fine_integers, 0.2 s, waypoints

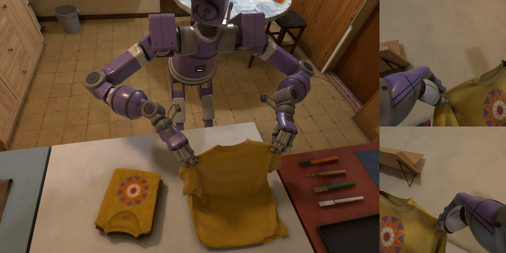R 587 -151 1031, 58 43 -69, 73 10 68, 0, tips 17 39 125, 23 51 126, 7 49 126, -12 47 122. L 587 144 1033, 58 -42 -69, -73 10 -68, 0, tips 17 -40 125, 22 -53 126, 6 -48 126, -12 -47 122. Base. Camera 948 -264 1695, -60 16 -79, 18 98 5
58717,-15111,103086,16251,21547,11060,0,1749,3873,12546,2314,5134,12602,740,4893,12619,-1223,4689,12173,58674,14375,103274,-16320,21489,-10996,0,1653,-4014,12542,2216,-5273,12633,551,-4788,12563,-1231,-4684,12187,0,0,0

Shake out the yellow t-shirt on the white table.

56471,-15100,100777,16322,21604,10991,0,1937,7412,10821,1859,3049,11632,512,3836,12046,-1223,4718,12175,56422,14377,100967,-16324,21631,-10989,0,1946,-7486,10780,1880,-3121,11613,521,-3722,11983,-1233,-4685,12190,-6,13,0
